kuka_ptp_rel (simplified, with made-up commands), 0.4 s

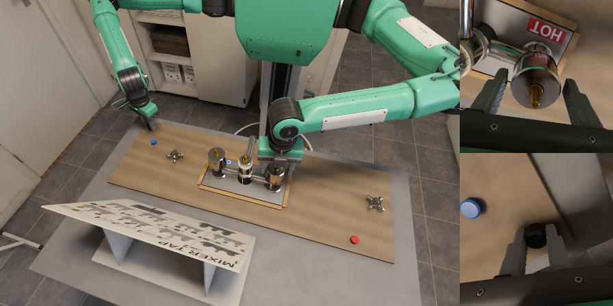R joints 105 75 -124 118 -96 71 63, 462 -408 24, 0 -1 -100, -34 -94 1, 23. L joints 94 29 -98 99 -88 83 -100, 582 89 106, 0 0 -100, -19 98 0, 66. Torso joints 657. Base. Camera 993 107 730, -56 -21 -80, -30 95 -4

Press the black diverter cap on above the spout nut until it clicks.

R: PTP_REL {A1 0.66, A2 -0.35, A3 0.84, A4 0.70, A5 0.75, A6 1.23, A7 0.81}
R: GRIP(0.0)
L: PTP_REL {A1 0.94, A2 0.16, A3 0.64, A4 0.11, A5 0.97, A6 0.97, A7 -0.12}
